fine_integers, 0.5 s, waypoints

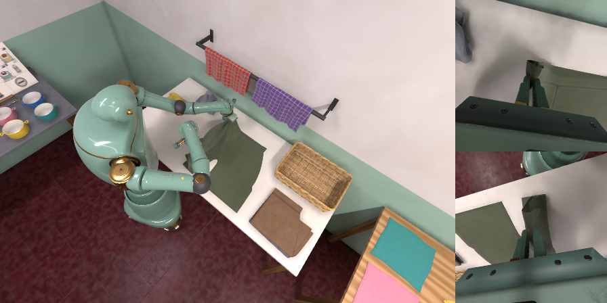R 365 -45 201, 3 2 -100, -59 81 0, 10. L 647 198 103, 24 18 -95, 58 -82 -1, 8. Base. Camera 346 -706 1288, 16 49 -86, 97 -23 6
36520,-4468,20135,-9596,29527,187,969,64729,19826,10254,-28651,-9100,-4353,843,0,0,0

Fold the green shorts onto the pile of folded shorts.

39239,-8419,22212,-9720,29205,226,504,65601,18751,11661,-28400,-9207,-4858,402,3,4,3
